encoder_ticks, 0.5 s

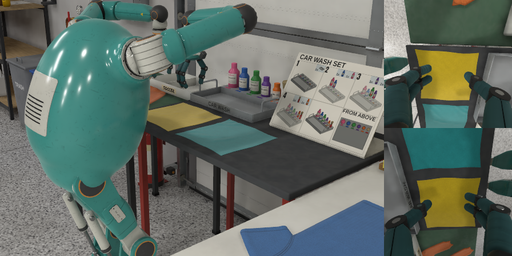R joints 119 42 -83 109 103 -82 -89, 396 1 964, 0 0 -100, -100 1 0, 63, tips 0 -40 146, 12 39 147, -12 39 147. L joints 97 78 -66 126 -80 89 70, 397 213 963, 1 0 -100, 100 -1 1, 62, tips 0 40 146, 12 -39 146, -12 -39 147. Torso joints 438. Base. Camera -768 -1503 1468, 57 74 -34, 79 -61 -1
3403,2529,1106,3287,3221,1119,1040,63,0,-40,146,12,39,147,-12,39,147,3154,2938,1297,3478,1133,3066,2841,62,0,40,146,12,-39,146,-12,-39,147,438,0,0,2048

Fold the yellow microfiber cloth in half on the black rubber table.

3306,2483,1023,3292,3102,1208,1072,62,0,-41,146,12,39,147,-12,39,147,3029,2891,1230,3489,975,2967,2870,63,0,40,146,12,-39,146,-12,-40,147,437,0,0,2048
